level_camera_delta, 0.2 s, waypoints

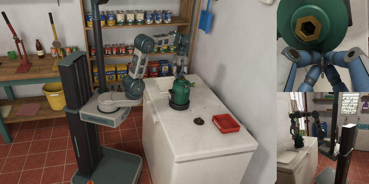R 289 713 1325, 1 100 -1, -69 1 72, 15, tips 0 -18 158, 17 0 158, 0 16 158, -17 0 158. Base. Camera 927, 0 54 84, 100 -1 0

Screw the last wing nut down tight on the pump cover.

R501500499499523501486t500511494i482500491m500487491r518500491 B500500500
